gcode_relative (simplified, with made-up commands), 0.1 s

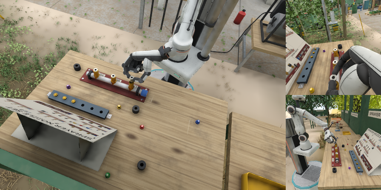R 547 5 109, 68 7 -73, 10 -100 0, 6, tips 24 45 154, 25 83 157, 9 62 94, -14 59 84, -31 58 76. Camera 946 340 767, -47 -29 -83, -64 76 9

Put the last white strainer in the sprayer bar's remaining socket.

G91 G1 X0.0 Y0.5 Z-2.5 A0.0 B0.0 C0.0 S0.0
